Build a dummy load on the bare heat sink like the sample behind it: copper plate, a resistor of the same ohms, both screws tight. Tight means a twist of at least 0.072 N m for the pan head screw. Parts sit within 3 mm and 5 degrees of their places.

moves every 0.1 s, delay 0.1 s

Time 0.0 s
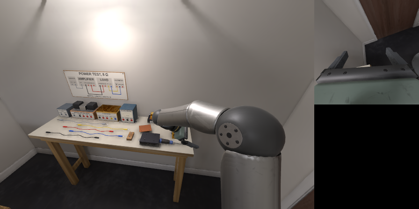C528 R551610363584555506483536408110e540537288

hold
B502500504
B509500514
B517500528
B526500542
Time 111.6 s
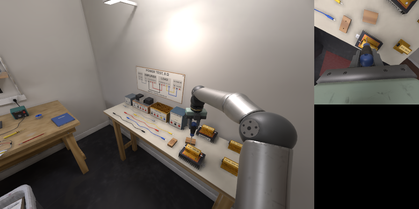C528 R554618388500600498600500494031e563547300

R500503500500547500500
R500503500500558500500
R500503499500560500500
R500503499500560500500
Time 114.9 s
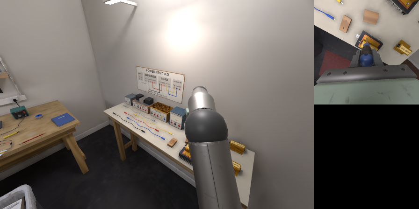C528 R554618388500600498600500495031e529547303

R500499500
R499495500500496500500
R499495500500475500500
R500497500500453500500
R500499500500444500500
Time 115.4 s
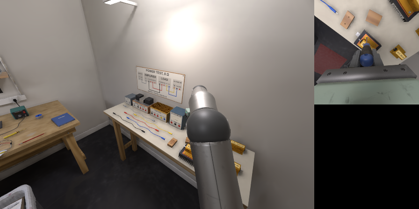C528 R553617388501600498595500532031e531546302

R499499500500442500500
R499500499500441500500
R500500499500441500500
R500500499500441501500
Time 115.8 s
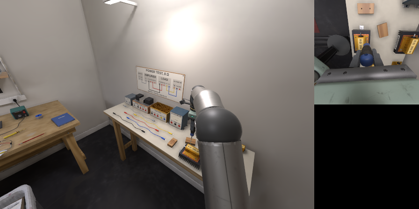C528 R553617387502600499535500594031e535544300

R500500499500441501500
R500500499500441500500
R500499499500441500500
R500500499500441500500
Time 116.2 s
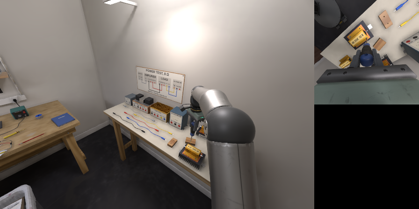C528 R553617387502600501458500591031e539543299

R501500499500441500500
R500500500500441500500
R501500500500441500500
R501500500500441500500
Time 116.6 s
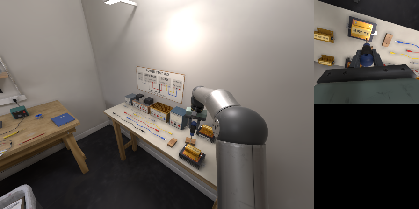C528 R554617387500600502401500513031e545542297

R501499500500441500500
R501500501500441500500
R501500501500441500500
R500500500500441500500
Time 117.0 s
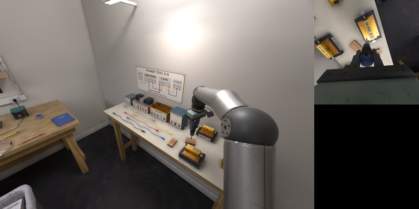C528 R554617387499600501421500439031e549543297

R500500500500441500500
R500500501500441500500
R500500501500441500500
R500500501500441500500
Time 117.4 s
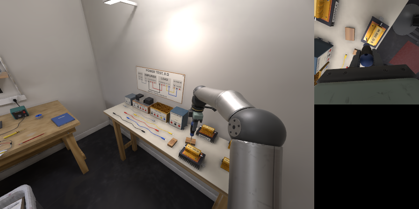C528 R554617387498600499510500400031e555544298

R500499501500441500500
R500500501500440500500
R499500500500441500500
R499500500500441501500
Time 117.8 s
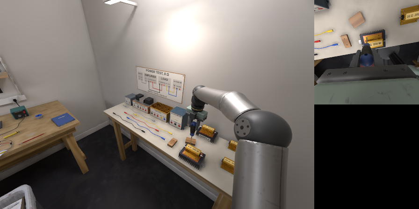C528 R554617388499600498584499446031e560546299

R499500500500445501500
R500504501500466500500
R500507500500492500500
R500505500500523500500
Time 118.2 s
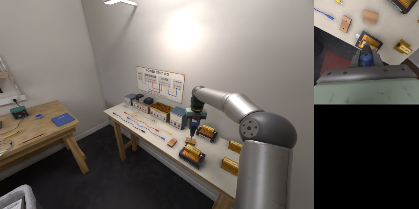C528 R554618388500600498600500494031e563547300

R501503500500547500500
R500503500500558500500
R500503499500560500500
R500503499500560500500
